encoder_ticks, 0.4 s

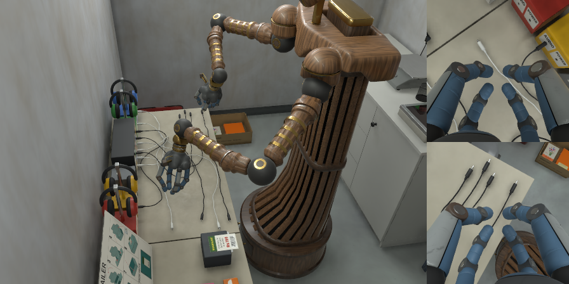R joints 56 88 -117 140 53 -99 -76, 488 -318 135, 23 -41 -88, -92 20 -33, 31, tips 0 -25 179, 25 0 179, 0 25 179, -25 0 179. L joints 51 71 -95 105 44 -100 -117, 725 333 136, 26 39 -88, 94 12 33, 31, tips 0 26 179, 25 0 179, 0 -25 179, -24 -1 179. Torso joints 417. Base. Camera 723 1539 1381, -12 -76 -63, -99 15 1
2690,3048,721,3635,2649,923,1178,31,0,-25,179,25,0,179,0,25,179,-25,0,179,2625,2856,972,3248,2547,906,722,31,0,26,179,25,0,179,0,-25,179,-24,-1,179,417,0,0,2048

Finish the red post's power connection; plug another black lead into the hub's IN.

2740,3015,687,3561,2637,925,1237,31,0,-25,179,24,0,179,0,26,179,-26,0,179,2621,2818,979,3140,2523,884,817,31,0,26,179,25,0,179,-1,-25,179,-25,0,178,417,0,0,2048
